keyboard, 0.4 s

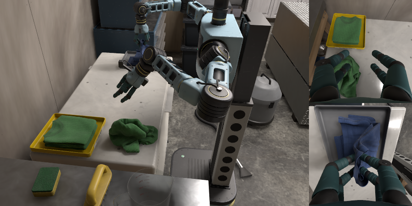R -69 624 1490, 4 100 0, 99 -4 -13, 2, tips 17 -13 129, 19 4 129, -19 4 129, -19 -12 130. L -133 573 865, -63 78 7, 8 -3 100, 50, tips 18 33 131, 19 -33 131, -19 -33 131, -19 33 131. Base. Camera 764, 1 59 81, 100 -1 0

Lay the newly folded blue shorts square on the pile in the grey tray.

R> a24 f21 w3 l3 x1
